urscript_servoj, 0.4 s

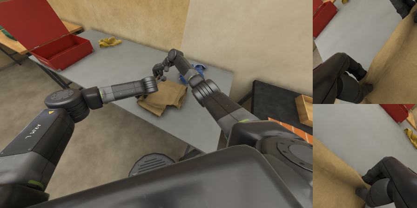R joints 61 15 -32 40 63 -67 -51, 656 -180 52, 0 0 -100, 60 80 0, 2, tips 20 36 124, 22 55 127, 2 52 126, -13 49 122, -29 51 110. L joints 74 2 -95 79 38 -90 105, 510 -47 53, 0 0 -100, -92 -39 0, 2, tips 18 -37 124, 20 -56 126, 6 -53 126, -13 -50 123, -28 -51 110. Torso joints 316. Base. Head -14 54. Camera 75 -20 596, 54 -14 -83, -25 -97 1
servoj([1.0691, 0.2662, -0.5669, 0.6914, 1.1024, -1.1754, -0.8913]) # right
rq_move(249) # right
set_thumb([0.020, 0.036, 0.124]) # right
set_index([0.022, 0.055, 0.127]) # right
set_middle([0.002, 0.052, 0.126]) # right
set_ring([-0.013, 0.049, 0.122]) # right
set_little([-0.029, 0.051, 0.110]) # right
servoj([1.2999, 0.0403, -1.6586, 1.3860, 0.6653, -1.5760, 1.8334]) # left
rq_move(249) # left
set_thumb([0.018, -0.037, 0.124]) # left
set_index([0.020, -0.056, 0.126]) # left
set_middle([0.006, -0.053, 0.126]) # left
set_ring([-0.013, -0.050, 0.123]) # left
set_little([-0.028, -0.051, 0.110]) # left
set_torso([0.316])
set_base([0.000, 0.000, 0.0000])
set_head([-0.2491, 0.9501])

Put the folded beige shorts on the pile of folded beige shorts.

servoj([1.0931, 0.2444, -0.5676, 0.6403, 1.1012, -1.1626, -0.9103]) # right
rq_move(88) # right
set_thumb([0.014, 0.004, 0.124]) # right
set_index([0.020, 0.085, 0.125]) # right
set_middle([0.005, 0.082, 0.125]) # right
set_ring([-0.013, 0.079, 0.123]) # right
set_little([-0.029, 0.082, 0.110]) # right
servoj([1.3021, 0.0517, -1.6560, 1.3822, 0.6662, -1.5674, 1.8210]) # left
rq_move(86) # left
set_thumb([0.015, -0.005, 0.124]) # left
set_index([0.021, -0.086, 0.125]) # left
set_middle([0.004, -0.084, 0.125]) # left
set_ring([-0.013, -0.081, 0.122]) # left
set_little([-0.028, -0.084, 0.109]) # left
set_base([0.000, 0.000, 0.0005])
